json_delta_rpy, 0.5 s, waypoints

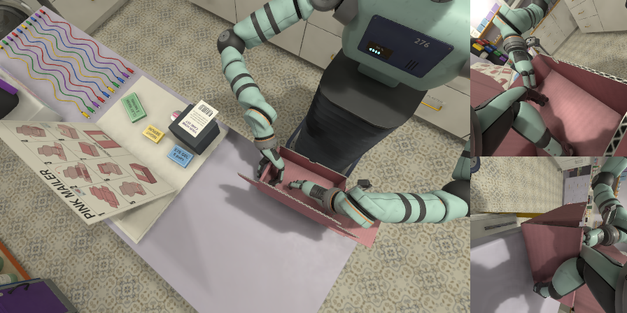R 539 -102 871, 68 1 -74, -10 99 -8, 27, tips 13 19 105, 18 58 105, 4 58 105. L 504 24 863, 1 -2 -100, -9 100 -2, 81, tips 14 7 102, 18 -89 104, 3 -89 105. Base. Camera 698 -23 1591, -21 -26 -94, -61 79 -9

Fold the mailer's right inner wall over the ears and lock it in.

{"right": {"position": {"x": 3.1, "y": -2.8, "z": -12.3}, "rotation": {"roll": -0.8, "pitch": -2.1, "yaw": -0.8}, "grip": 0.30, "thumb": {"thumb_x": 0.0, "thumb_y": 3.4, "thumb_z": -0.1}, "index": {"index_x": 0.0, "index_y": -0.4, "index_z": 0.0}, "middle": {"middle_x": 0.0, "middle_y": -0.4, "middle_z": 0.0}}, "left": {"position": {"x": 1.8, "y": 2.0, "z": -7.8}, "rotation": {"roll": 1.0, "pitch": 0.5, "yaw": 0.2}, "grip": 0.99, "thumb": {"thumb_x": 0.8, "thumb_y": -1.0, "thumb_z": 0.3}, "index": {"index_x": -0.1, "index_y": 0.1, "index_z": 0.0}, "middle": {"middle_x": -1.9, "middle_y": -1.3, "middle_z": 1.4}}, "base": {"forward": 0.0, "left": 0.1, "turn_left": 0.0}}
